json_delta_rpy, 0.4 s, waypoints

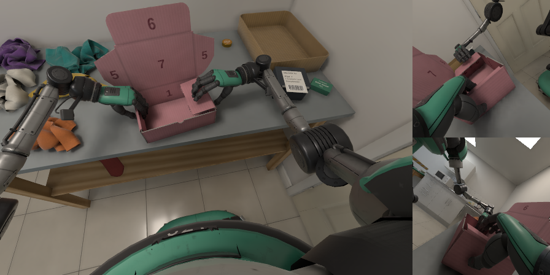R 508 -102 856, -13 69 -71, -12 70 70, 73, tips 16 2 125, 21 89 125, 4 91 125, -13 88 122, -28 90 109. L 512 127 817, -2 -26 -97, 0 97 -26, 3, tips 14 -39 123, 19 -57 124, 5 -56 123, -12 -55 121, -27 -59 108. Base. Camera 121 -15 1286, 49 -12 -86, -20 -98 2

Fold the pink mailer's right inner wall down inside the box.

{"right": {"position": {"x": 0.1, "y": 1.0, "z": -0.2}, "rotation": {"roll": -0.1, "pitch": 0.0, "yaw": 0.0}, "grip": 0.78, "thumb": {"thumb_x": -0.4, "thumb_y": -0.2, "thumb_z": 0.2}, "index": {"index_x": 0.1, "index_y": 2.0, "index_z": 0.0}, "middle": {"middle_x": 0.0, "middle_y": 0.1, "middle_z": 0.0}, "ring": {"ring_x": 0.0, "ring_y": 3.1, "ring_z": 0.0}, "little": {"little_x": -0.1, "little_y": 0.9, "little_z": -0.6}}, "left": {"position": {"x": -0.8, "y": -0.6, "z": -1.4}, "rotation": {"roll": -0.2, "pitch": 0.0, "yaw": -0.1}, "grip": 0.00, "thumb": {"thumb_x": 0.0, "thumb_y": -28.1, "thumb_z": -14.0}, "index": {"index_x": 1.6, "index_y": 24.2, "index_z": -12.5}, "middle": {"middle_x": -0.1, "middle_y": 10.8, "middle_z": -6.6}, "ring": {"ring_x": 0.9, "ring_y": 2.7, "ring_z": -1.0}, "little": {"little_x": -0.6, "little_y": -0.4, "little_z": 0.5}}, "base": {"forward": 0.4, "left": -0.8, "turn_left": 0.0}}
